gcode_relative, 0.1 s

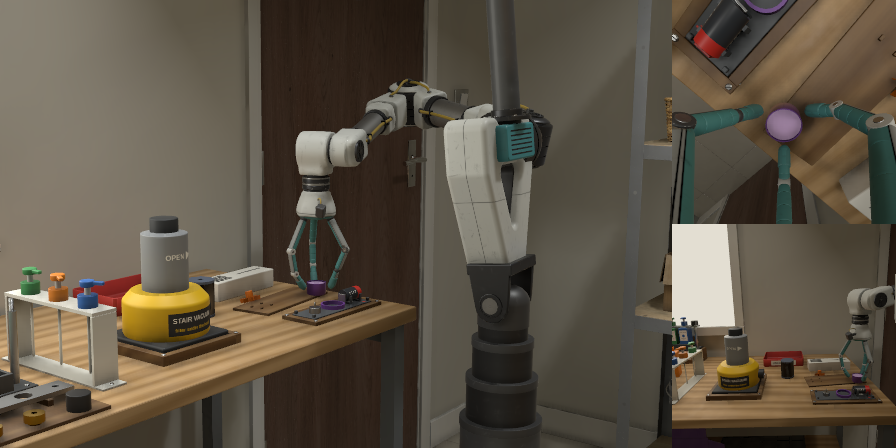R 437 3 31, 0 0 -100, 98 18 0, 55, tips 0 -34 199, 29 17 200, -30 17 200. Camera -714 1764 507, 52 -84 -16, -85 -53 0

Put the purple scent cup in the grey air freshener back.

G91 G1 X-0.1 Y0.0 Z0.0 A0.0 B0.0 C0.0 S51.2
M100 (thumb) 0.0 2.9 0.3
M100 (index) -2.9 -1.7 0.4
M100 (middle) 3.3 -2.3 -0.1
